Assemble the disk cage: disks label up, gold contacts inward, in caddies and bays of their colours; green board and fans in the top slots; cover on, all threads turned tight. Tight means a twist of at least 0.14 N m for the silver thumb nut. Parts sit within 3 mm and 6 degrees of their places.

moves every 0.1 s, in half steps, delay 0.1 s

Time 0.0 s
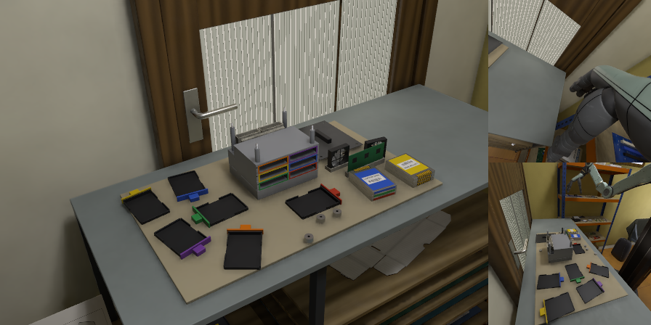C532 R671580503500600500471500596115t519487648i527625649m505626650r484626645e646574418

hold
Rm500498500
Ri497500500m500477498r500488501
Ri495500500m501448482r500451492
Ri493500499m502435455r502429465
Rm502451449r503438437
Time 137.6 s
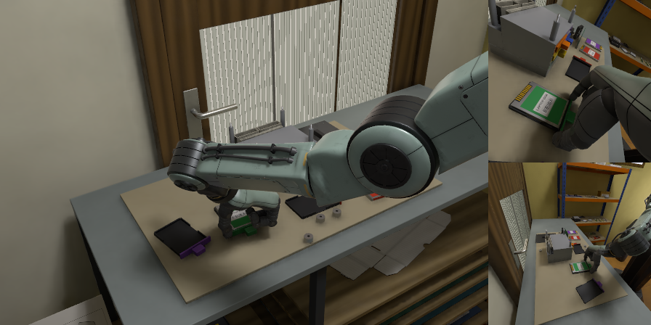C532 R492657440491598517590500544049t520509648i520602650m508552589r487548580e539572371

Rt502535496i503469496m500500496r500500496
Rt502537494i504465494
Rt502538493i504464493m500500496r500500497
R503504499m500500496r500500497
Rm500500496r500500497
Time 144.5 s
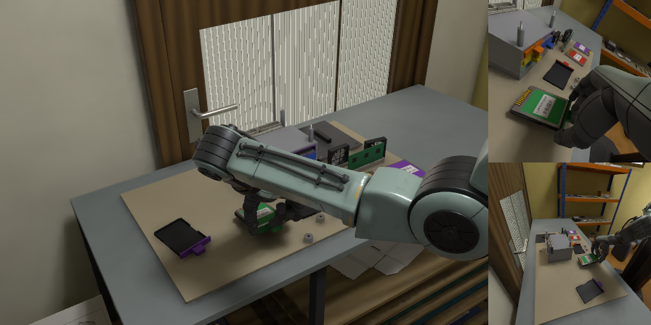C532 R506648431493599513588500548043t519512649i520601650m506548634r487549572e556588360

R568504558496498499500
R549500566496498499500
R532496557
R520496538
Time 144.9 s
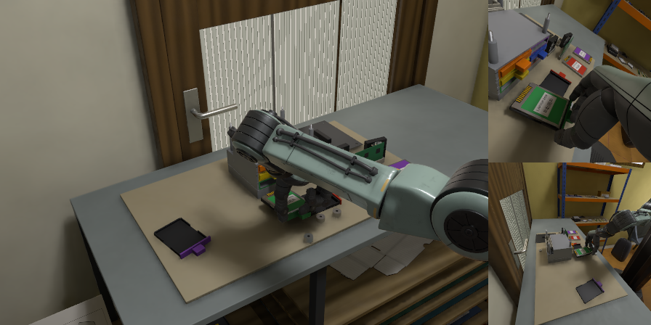C532 R520648443494599509587501550044t519513648i520601650m507551636r487549572e565591362

R510496519
hold
hold
hold
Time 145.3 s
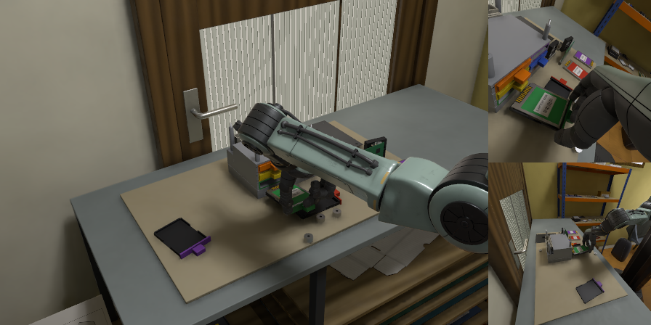C532 R522648447494599510587500550044t519513649i520601650m507551636r487549572e565590365

R497500501507500503500
R495500502512502507500
R496500500512504507500
R496498500512504507500
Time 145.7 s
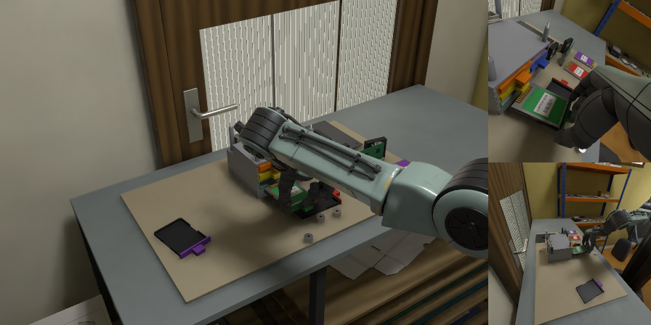C532 R521648447491598516587500549044t519513649i520601650m507551637r487549572e566591363

hold
hold
hold
R497500507
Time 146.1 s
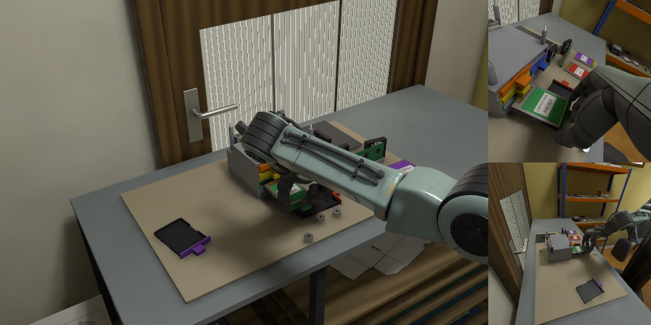C532 R521648448489597520588500548044t519513649i520601650m507551637r487549572e567592362

R495500513
R492502514499500502500
R494504510
R494502510
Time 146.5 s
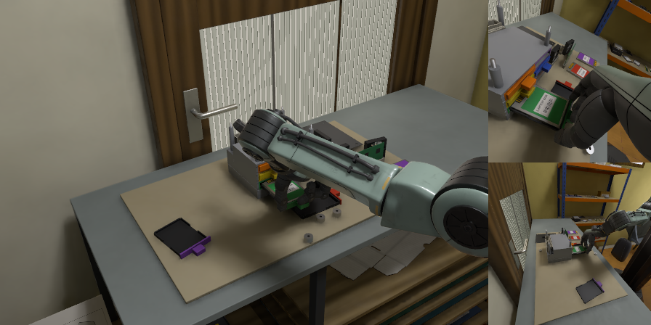C532 R519649450489597519588501548044t518513649i520601650m507551637r487549572e565591364

R494498510
hold
R496498505
hold
hold
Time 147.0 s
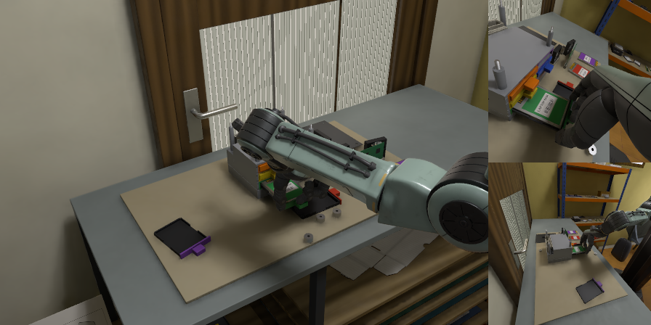C532 R519649451489598519588501548044t517513648i519601650m507551637r487549572e564590365

R493498512
R488498521
R484498526500500500500
R483498528
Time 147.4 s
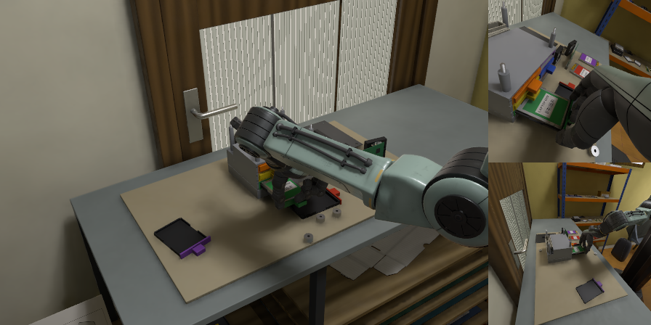C532 R518649453489598519588501548044t516513648i519601650m507551637r487549572e563589366

R483498528500500500500
R483498528
R484498526
R485498522500500500500
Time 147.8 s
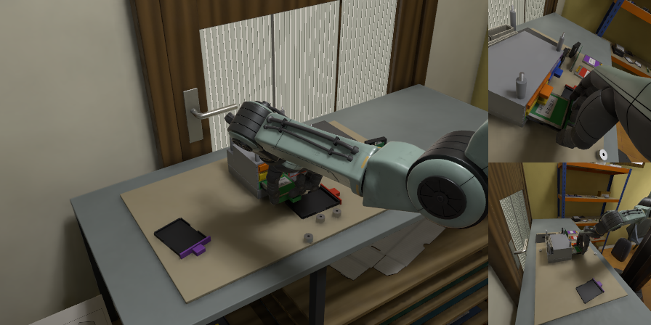C532 R515648458489598518588501547044t515513648i519601650m507551637r487549572e559585371

R490500515
hold
R495500507
hold
Rt505527496i503472496m500502501
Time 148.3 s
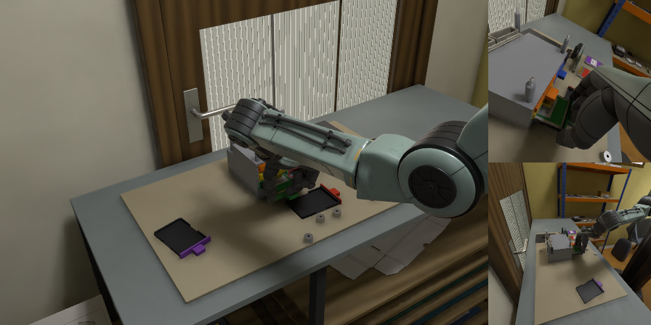C532 R514648459490598518588501547044t515513648i519601650m507551637r487549572e557583373

Rt502509500i501490500m500501501
Rt500499500i500501500m500500501
R497500503m500500501
R497502501502498501500t501500500m500500499
R505506491507496503500t501500500i501500500m500500499
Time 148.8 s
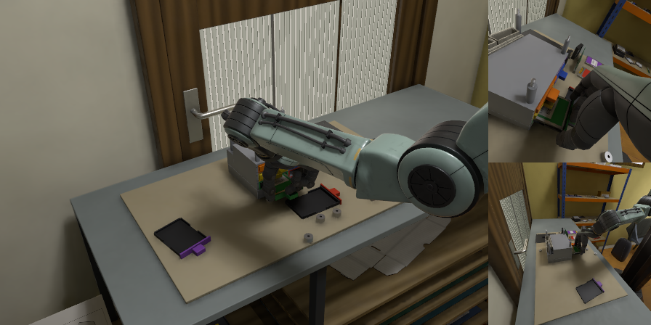C532 R514648460489598518588501547047t514511648i519604650m507551638r487549572e557583373

R514508480513496505500t502498500i500502500m500495483r500499502
R518508475516496508500t503494500i500506500m500495469r500499505
R516506476516496508500t505492500i500508500m500498467r500499506
R510504485t503496500i500504500m501504473r500500505
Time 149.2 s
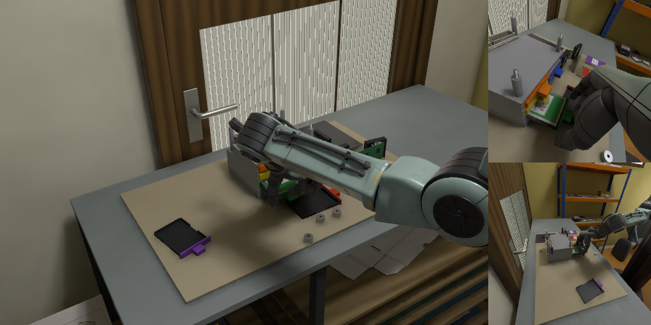C532 R516650456484595527587500550050t517508648i519608650m506546613r487548575e563589366

R503502497504500501500i500500501m501504487r500500503
Rt500502500i500497500m501504491r500500502
Ri500497500
Rt500504501i500499500m500502496r500500501
